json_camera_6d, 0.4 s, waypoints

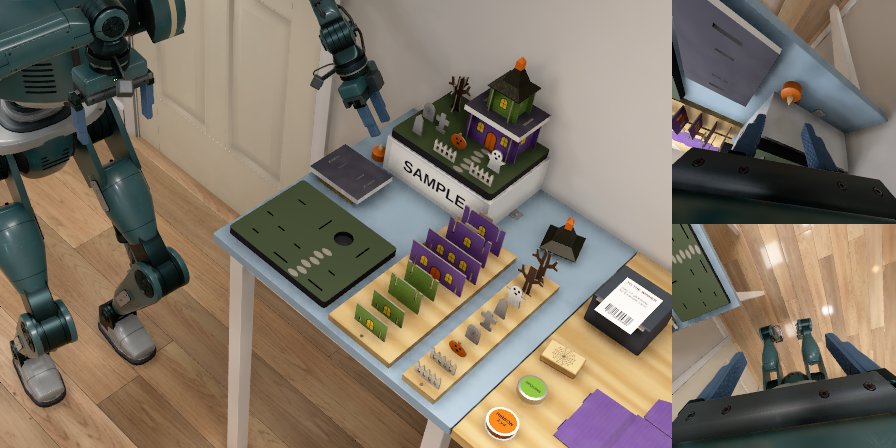R -368 -168 1569, -9 70 71, -77 40 -49, 110. L 90 -211 1981, 42 80 43, 36 -58 73, 51. Base. Camera 1320, 9 -70 -71
{"right": {"position": [-0.368, -0.168, 1.569], "rotation": [0.631, 0.590, -0.504, -0.771, 0.402, -0.494], "gripper": 0.110}, "left": {"position": [0.090, -0.211, 1.981], "rotation": [-0.833, 0.147, 0.534, 0.365, -0.580, 0.728], "gripper": 0.051}, "base": [0.000, 0.000, 0.000]}

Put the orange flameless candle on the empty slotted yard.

{"right": {"position": [-0.368, -0.168, 1.569], "rotation": [0.631, 0.590, -0.504, -0.771, 0.402, -0.494], "gripper": 0.110}, "left": {"position": [0.097, -0.172, 2.014], "rotation": [-0.700, 0.009, 0.714, 0.604, -0.527, 0.598], "gripper": 0.051}, "base": [0.000, 0.000, 0.000]}
